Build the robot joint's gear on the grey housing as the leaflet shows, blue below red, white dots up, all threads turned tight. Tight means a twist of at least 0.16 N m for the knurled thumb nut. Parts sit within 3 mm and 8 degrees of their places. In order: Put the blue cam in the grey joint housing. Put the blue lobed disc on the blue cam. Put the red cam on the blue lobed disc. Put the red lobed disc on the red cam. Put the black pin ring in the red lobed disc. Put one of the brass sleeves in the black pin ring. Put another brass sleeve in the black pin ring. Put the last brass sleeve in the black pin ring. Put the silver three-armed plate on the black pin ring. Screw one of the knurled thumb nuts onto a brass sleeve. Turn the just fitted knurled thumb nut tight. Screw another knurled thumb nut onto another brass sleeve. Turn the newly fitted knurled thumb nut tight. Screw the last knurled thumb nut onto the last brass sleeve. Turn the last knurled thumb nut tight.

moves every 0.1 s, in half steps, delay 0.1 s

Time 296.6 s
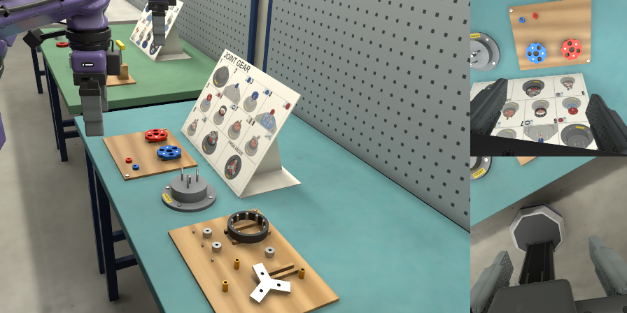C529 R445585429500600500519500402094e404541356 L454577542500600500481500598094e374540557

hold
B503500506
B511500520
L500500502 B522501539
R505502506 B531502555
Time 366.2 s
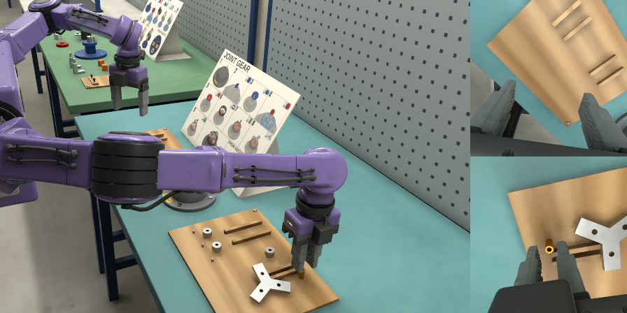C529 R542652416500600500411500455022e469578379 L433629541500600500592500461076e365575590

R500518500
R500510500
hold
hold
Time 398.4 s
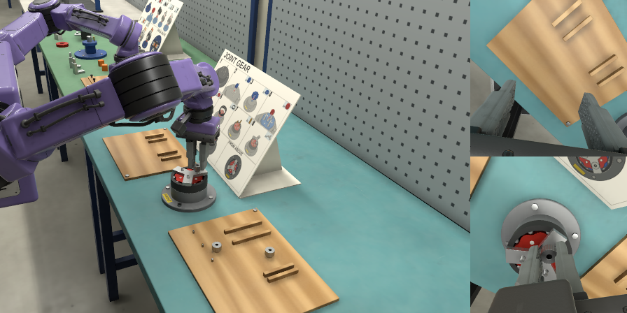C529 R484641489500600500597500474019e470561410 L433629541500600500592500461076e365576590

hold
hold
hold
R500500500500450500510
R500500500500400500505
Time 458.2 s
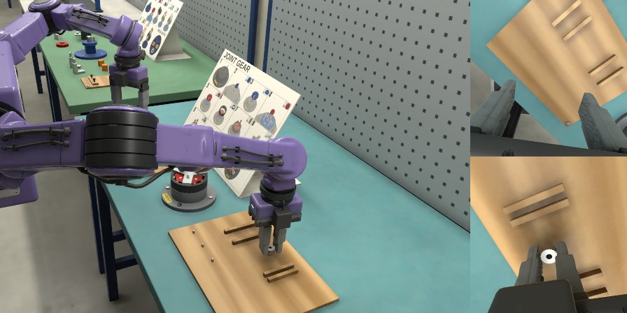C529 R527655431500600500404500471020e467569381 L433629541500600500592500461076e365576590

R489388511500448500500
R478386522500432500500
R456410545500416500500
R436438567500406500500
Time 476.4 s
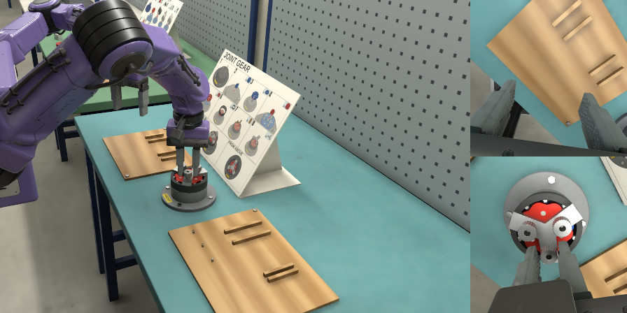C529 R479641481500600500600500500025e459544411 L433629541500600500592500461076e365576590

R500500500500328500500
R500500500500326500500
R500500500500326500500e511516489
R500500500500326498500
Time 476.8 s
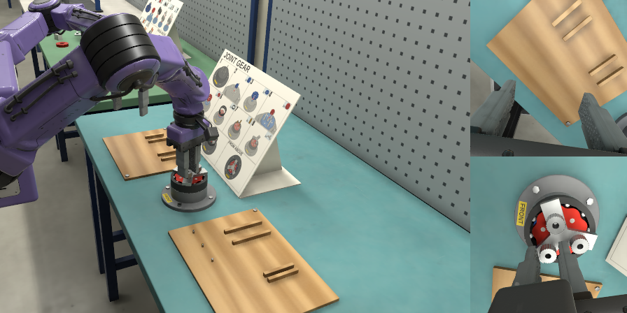C529 R479641481500600500564500577025e462548408 L433629541500600500592500461076e365576590

R500500500500326498500
R500500500500326500500
R500498500500326500500
R500498500500326500500
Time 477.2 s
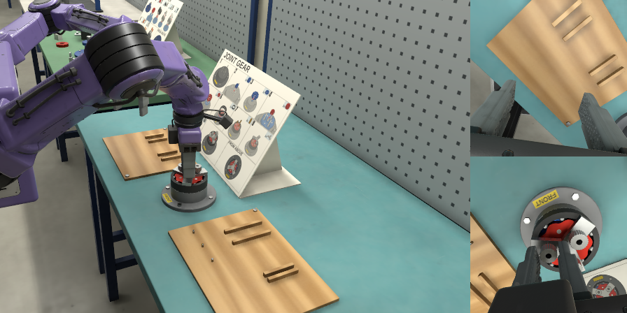C529 R479641481500600500469500595025e464550406 L433629541500600500592500461076e365576590

R500500500500326500500
R500500500500326500500e506508495
R500500500500326500500
R500500500500326500500
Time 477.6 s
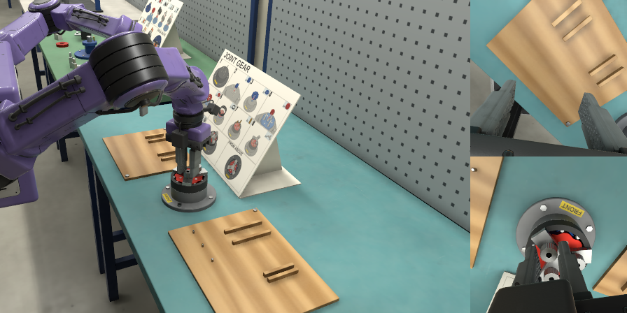C529 R479641481500600500406500535025e465553405 L433629541500600500592500461076e365576590

R498500500500326500500
R500500500500326500500
R500500500500326500500
R500500500500326500500
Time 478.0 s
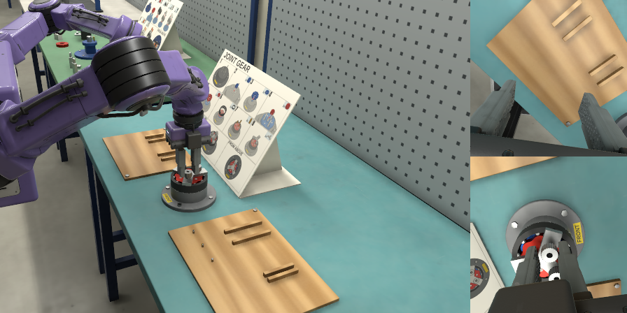C529 R479641481500600500409500459025e466554404 L433629541500600500592500461076e365575590

R500500500500326500500
R500500500500326500500e502504498
R500500500498326500500
R500500500498326500500
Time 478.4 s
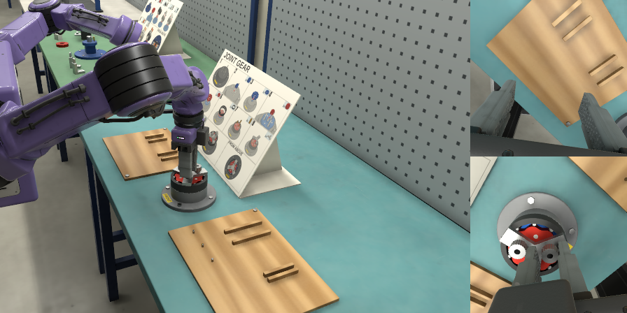C529 R479641481500600500487500401025e467556403 L433629541500600500592500461076e365576590

R500500500498342500487
R500500500500424500500
R500500500500522500500
R500500500500606500500
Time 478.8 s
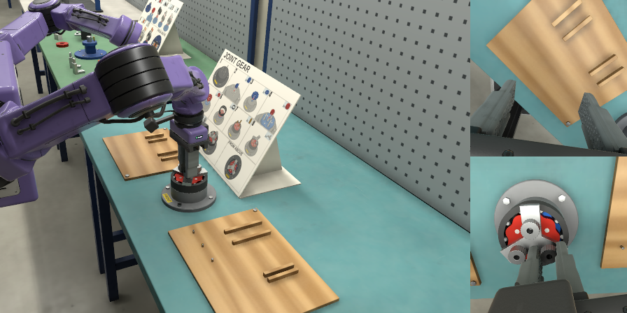C529 R479641481500600500562500422020e468556403 L433629541500600500592500461076e365575590

R500500500500650500500e496492504
R500500500500666500500
R500500500500672500500
R500500500500674500500
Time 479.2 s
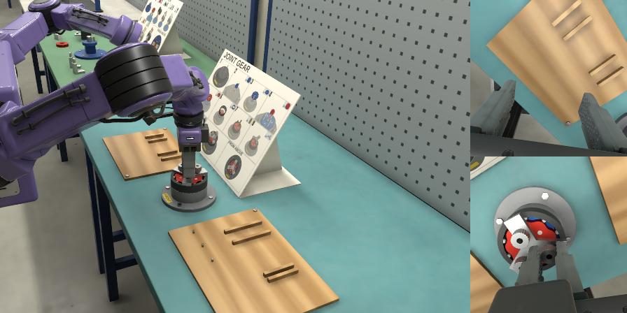C529 R479641481500600500507500400020e467556404 L433629541500600500592500461076e365576590

R500500502500674500500
R500500502500674500500e494490505
R500500502500674500500
R500500502500674500500
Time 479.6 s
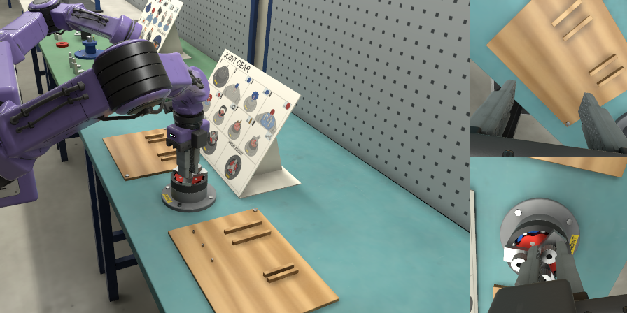C529 R479641481500600500426500432020e467555404 L433629541500600500592500461076e365576590

R500500502500674500500
R500500502500674500500
R502500502500674500500e491486507
R502500502500674500500
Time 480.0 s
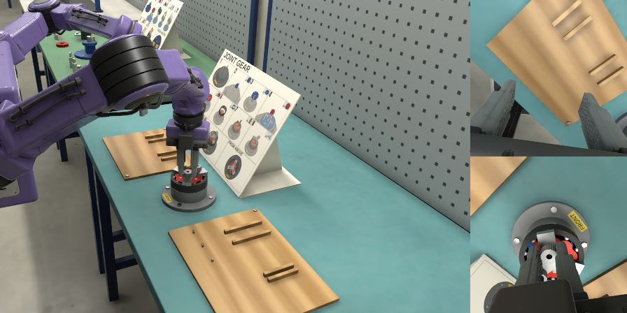C529 R479641480500600500400500504020e466553405 L433629541500600500592500461076e365576590

R502500502500674500500
R502500502500674500500
R502500502500674498500
R502500502500674498500
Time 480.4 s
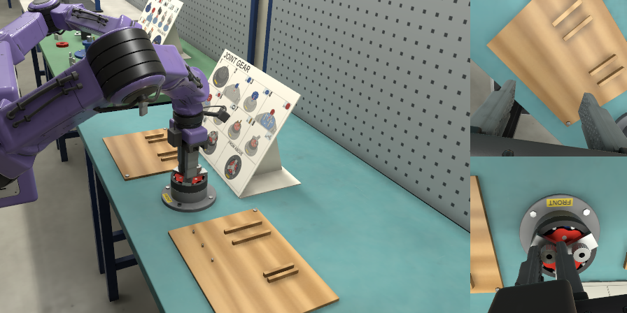C529 R479641481499600500441500581020e464551406 L433629541500600500592500461076e365576590

R502500502500676500500e487478515
R502500502500674500500
R502500500500674500500
R502500500500674500500
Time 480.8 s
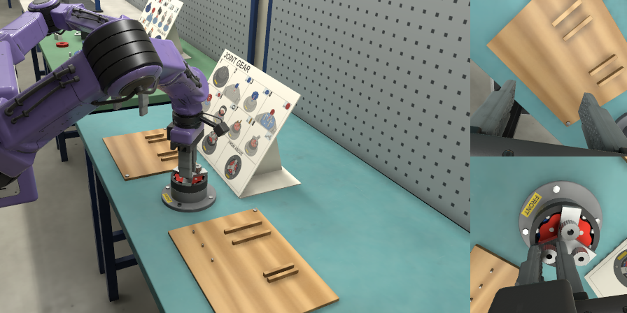C529 R479641481500600501537500593020e463549407 L433629541500600500592500461076e365575590

R502500500500674500500
R502500500500676500500
R502500500500666500500e478476522
R502500500500626500500
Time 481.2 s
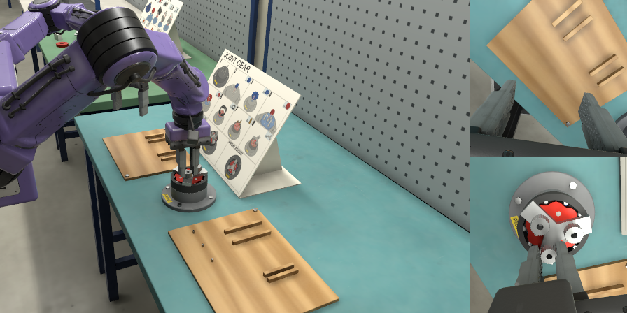C529 R479641481500600501592500540020e461546409 L433629541500600500592500461076e365575590

hold
hold
hold
hold
